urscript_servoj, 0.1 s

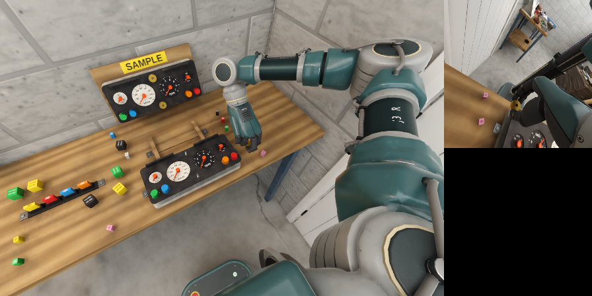R joints 91 55 -106 97 112 -103 -140, 413 -263 104, 0 0 -100, -100 -3 0, 17, tips 15 31 124, 24 63 125, 6 63 125, -10 42 56, -22 41 51. Torso joints 738. Base. Camera 118 -36 598, 52 -24 -82, -43 -90 0
servoj([1.5851, 0.9594, -1.8496, 1.6890, 1.9548, -1.8035, -2.4436])
rq_move(209)
set_thumb([0.015, 0.031, 0.124])
set_index([0.024, 0.063, 0.125])
set_middle([0.006, 0.063, 0.125])
set_ring([-0.010, 0.042, 0.056])
set_little([-0.022, 0.041, 0.051])
set_torso([0.738])
set_base([0.000, 0.000, 0.0000])

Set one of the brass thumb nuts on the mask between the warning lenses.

servoj([1.5837, 0.8356, -1.8535, 1.7437, 1.9520, -1.7971, -2.4332])
rq_move(249)
set_thumb([0.016, 0.042, 0.121])
set_index([0.023, 0.057, 0.124])
set_middle([0.006, 0.058, 0.123])
set_little([-0.021, 0.042, 0.051])
set_base([0.000, 0.000, -0.0003])
